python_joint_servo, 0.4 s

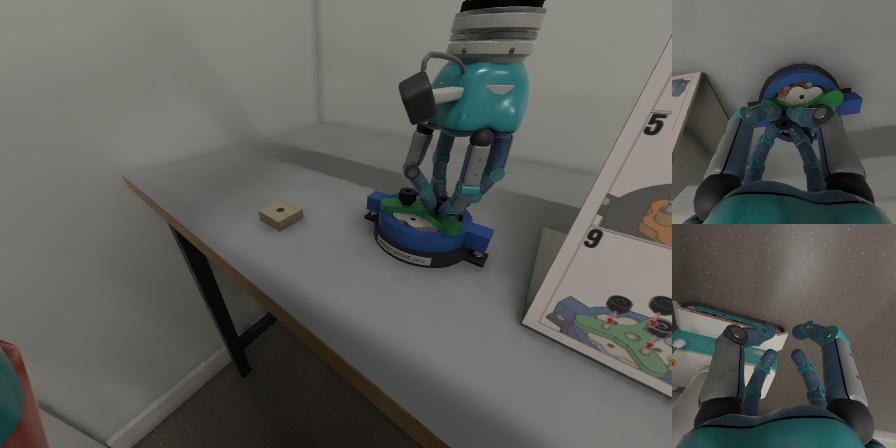R joints -12 52 -101 77 -40 -33 -25, -155 -410 451, -2 0 -100, -89 45 1, 30, tips 0 -22 123, 21 0 123, 0 22 123, -21 0 123. L joints 99 39 -95 105 -83 69 -156, 410 85 887, 0 0 -100, -51 86 0, 14, tips 0 13 123, 13 0 123, 0 -14 123, -14 0 123. Torso joints 406. Base. Head 34 34. Camera 149 50 1016, 68 47 -57, 56 -83 0
right.servo_j([-0.204, 0.900, -1.760, 1.336, -0.704, -0.581, -0.429])
right.gripper.move(0.030)
right.move_thumb(0.000, -0.022, 0.123)
right.move_index(0.021, 0.000, 0.123)
right.move_middle(0.000, 0.022, 0.123)
right.move_ring(-0.021, 0.000, 0.123)
left.servo_j([1.720, 0.683, -1.656, 1.837, -1.446, 1.209, -2.729])
left.gripper.move(0.014)
left.move_thumb(0.000, 0.013, 0.123)
left.move_index(0.013, 0.000, 0.123)
left.move_middle(0.000, -0.014, 0.123)
left.move_ring(-0.014, 0.000, 0.123)
torso.move(0.406)
base.move(0.000, 0.000, 0.000)
head.move(0.600, 0.601)

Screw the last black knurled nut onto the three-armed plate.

right.servo_j([-0.204, 0.901, -1.760, 1.337, -0.703, -0.581, -0.430])
right.move_middle(0.000, 0.021, 0.124)
left.servo_j([1.719, 0.682, -1.658, 1.837, -1.449, 1.206, -2.680])
left.gripper.move(0.000)
left.move_thumb(0.000, 0.010, 0.122)
left.move_index(0.008, 0.000, 0.121)
left.move_middle(0.001, -0.009, 0.121)
left.move_ring(-0.010, 0.000, 0.121)
head.move(0.598, 0.601)
